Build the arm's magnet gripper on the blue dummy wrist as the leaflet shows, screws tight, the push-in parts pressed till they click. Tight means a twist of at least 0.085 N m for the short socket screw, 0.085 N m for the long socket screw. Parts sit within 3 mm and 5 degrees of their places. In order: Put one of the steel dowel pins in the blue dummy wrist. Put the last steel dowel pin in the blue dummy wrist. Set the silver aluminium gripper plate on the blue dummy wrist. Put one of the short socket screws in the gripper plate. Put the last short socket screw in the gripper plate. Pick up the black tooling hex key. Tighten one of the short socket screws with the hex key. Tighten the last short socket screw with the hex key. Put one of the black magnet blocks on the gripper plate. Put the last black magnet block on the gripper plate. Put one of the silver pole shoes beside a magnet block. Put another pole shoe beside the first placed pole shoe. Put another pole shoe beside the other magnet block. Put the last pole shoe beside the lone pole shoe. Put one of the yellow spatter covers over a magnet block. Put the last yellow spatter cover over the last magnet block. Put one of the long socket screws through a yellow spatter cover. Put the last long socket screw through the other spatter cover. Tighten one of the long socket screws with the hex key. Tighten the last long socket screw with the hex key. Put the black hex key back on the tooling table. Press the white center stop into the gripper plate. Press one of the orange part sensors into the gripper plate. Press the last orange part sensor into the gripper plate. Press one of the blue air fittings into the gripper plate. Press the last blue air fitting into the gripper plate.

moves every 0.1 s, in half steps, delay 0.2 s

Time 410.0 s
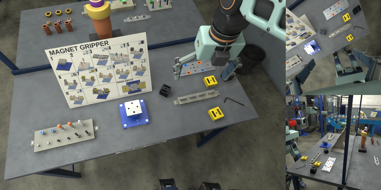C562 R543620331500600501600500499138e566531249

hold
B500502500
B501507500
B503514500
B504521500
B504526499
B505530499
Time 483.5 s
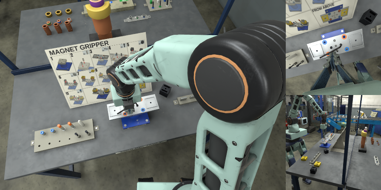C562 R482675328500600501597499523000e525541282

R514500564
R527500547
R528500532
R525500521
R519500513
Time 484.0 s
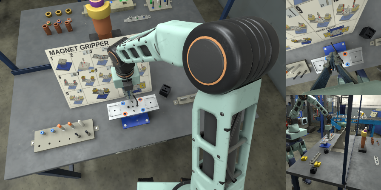C562 R483675344500600500597500523000e526548293

R513500508
R508500504
hold
hold
hold
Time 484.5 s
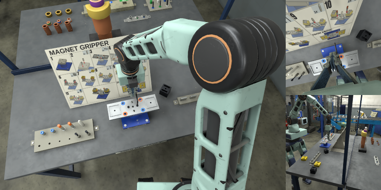C562 R486675347500600500597500523000e528548294

hold
R496500498
R489498495
R486490491
R483480487
R485472489
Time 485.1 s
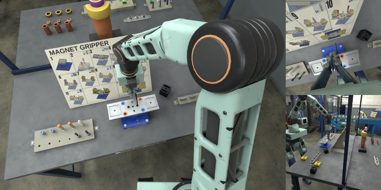C562 R485674346500600500597500523000e527548293

R489470491
R499466491
R509466489500500500515
R530476473500504500500
R548494458498506501518
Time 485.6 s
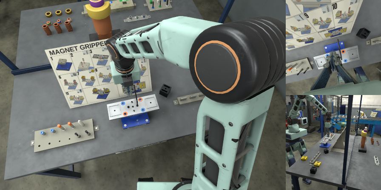C562 R483666343500600501597500523000e527545288

R541512465500506500500
R523524481
R505518494
R502508499
hold
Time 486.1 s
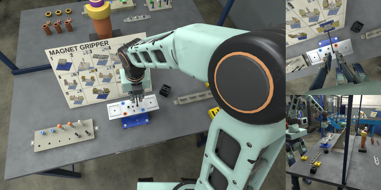C562 R491667336500600501598500519018e530540281

hold
hold
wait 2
R500510500498502501500
R500520500
R501526502500502500500
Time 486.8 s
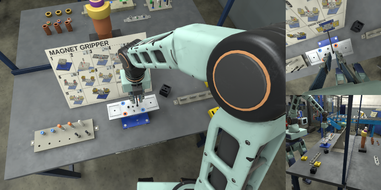C562 R491668336500600501598500519018e530540281

R500524500
R500514500
hold
hold
R500500500500500500482
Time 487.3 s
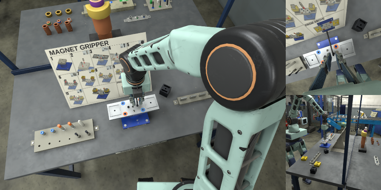C562 R491673336500600500598500517018e529542285

hold
hold
hold
hold
hold
hold
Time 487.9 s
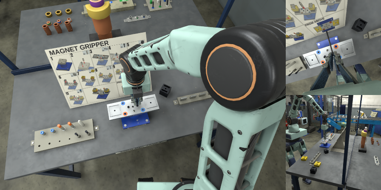C562 R491673336500600500598500517004e529542285

hold
R496482498502500499500
R488466494506498501500
R467466485512494503500
R450480479521492505500
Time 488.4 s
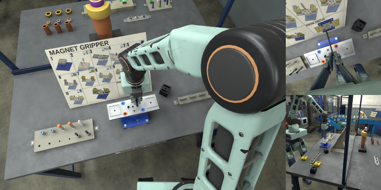C562 R491671336500600501598500517004e529542284

R458502483517492503500
R479516491508496501500
R493516497
R497506500
hold
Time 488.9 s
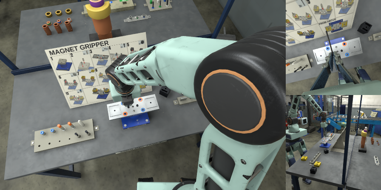C562 R482669332497599514597500523004e525538276

hold
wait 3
R500506500
R502512499
R502514499501498502500
R500510500
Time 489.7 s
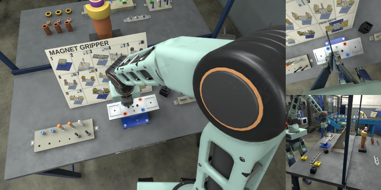C562 R482670332497599513597500523004e525538277

R500506500500500500500
hold
hold
R500502500500500500514
R500502500500500500511
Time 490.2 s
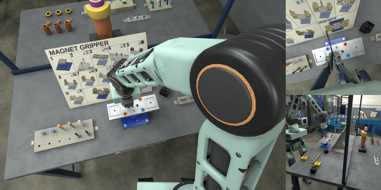C562 R482672332497599514597500523004e525539278

hold
hold
hold
hold
R500482500
R498466501498500501495
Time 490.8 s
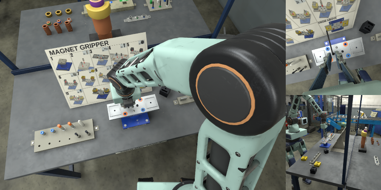C562 R482672332497599514597500523017e525539278

R489462508494500499500
R475468520490500497485
R460486534485500496500
R452502540482500496500
R465518530486500495500
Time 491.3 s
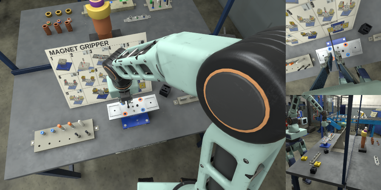C562 R479665334497599510597500523006e526538277

R483524515
R495516504500500500500
hold
hold
hold
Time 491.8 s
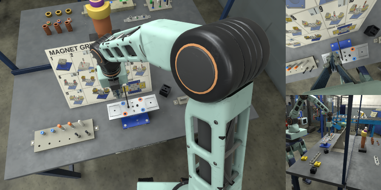C562 R472668341500600500597500523000e521546290

hold
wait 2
R500510500
R499522498
R499526498e502512516
R501524502e505512516
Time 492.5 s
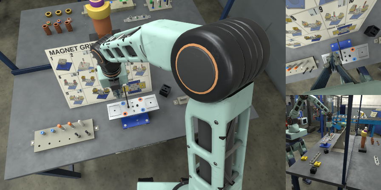C562 R472669341500600501597500523000e521547290

R517514513e508506511
R531504522e515502507
R552500521
R573500512
R580500481
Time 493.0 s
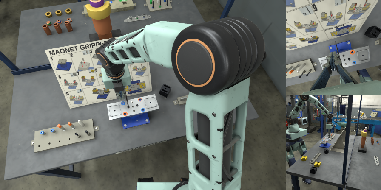C562 R475674343500600501597500523000e523549294

R577500449
R548498423500500500500
R513498409
R471500415
R436502432
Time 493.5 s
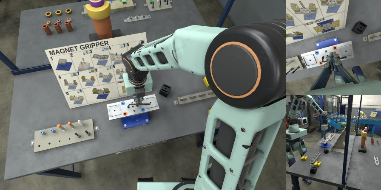C562 R493674334499600501597501523000e531542284

R415502470
R407500505
R422500546
R446502576
R486502589
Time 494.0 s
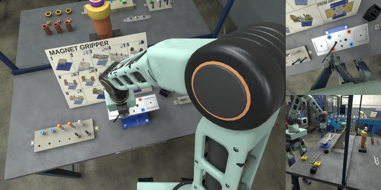C562 R476674322500600501597500523000e522541281

R522500592
R562500569e539512526
R587500538
R593500495
R581498459
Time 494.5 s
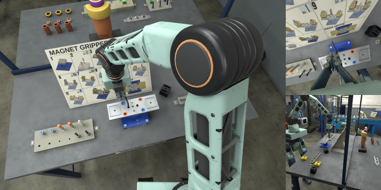C562 R477674343500600500597500523000e523549294

R551500426
R518500408
R477500410
R442500426
R417500464
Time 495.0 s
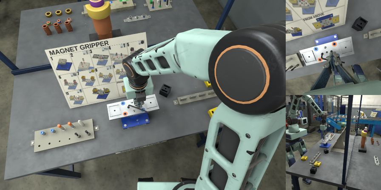C562 R493674327499600501597501523000e530539279

R408500500
R419502541
R438502572
R482502587
R520500589e518528546
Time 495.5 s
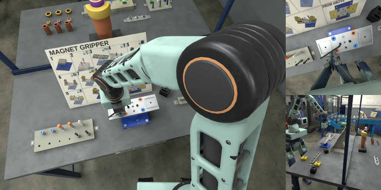C562 R471674327500600500597500523000e520545287

R558500574
R582500545
R593500502
R585500464
R557498429
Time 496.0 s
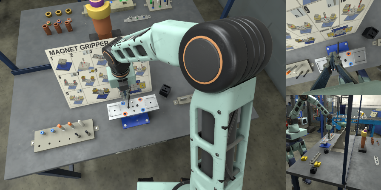C562 R481674344500600500597500523000e526548294

R526498410
R484500410
R447502423
R420502457
R407500494
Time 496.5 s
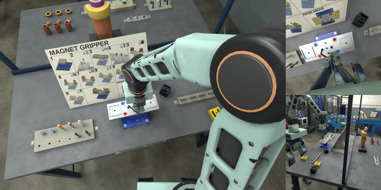C562 R492674326499600501597501523000e530539280

R414500535
R435502567
R476502586e497538557
R514500591
R552500576
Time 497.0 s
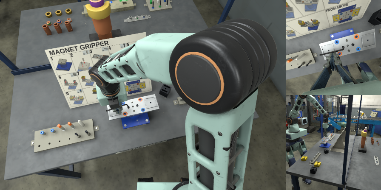C562 R470674328500600500597500523000e520545287

R579500551
R592500508
R589500470
R564500434
R531500413
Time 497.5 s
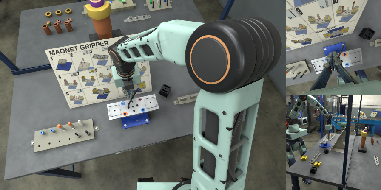C562 R485675344500600500597500523000e528547292

R489500409
R452500416
R422500450
R407500488
R413500530e466530549
